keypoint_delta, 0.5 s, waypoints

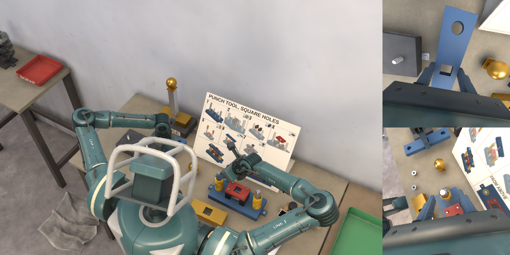R 66 1276 897, -42 81 42, 71 1 70, 54. L -174 1363 1060, 0 100 1, 81 1 -59, 54. Base. Camera 1429, -4 75 66, 100 5 0

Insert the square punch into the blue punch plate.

R617466464534531446528531463 L568425454473500489528501512
